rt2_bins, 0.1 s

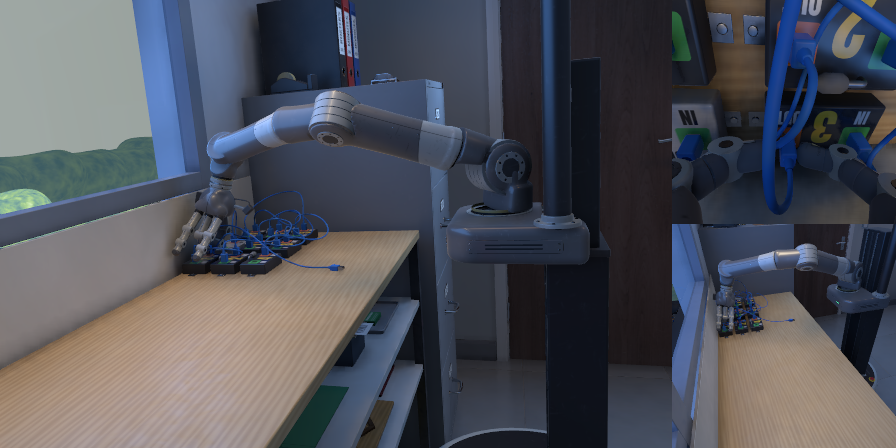R 830 35 42, 26 12 -96, -6 99 11, 19, tips 0 -22 157, 30 121 160, 0 21 160, -30 120 161. Base. Camera -11 1330 378, 33 -92 -19, -94 -32 -9

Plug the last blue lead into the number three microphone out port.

0 128 129 131 125 131 128 214 128 128 128 128 128 128 128 127 128 128 128 128 128 128 128
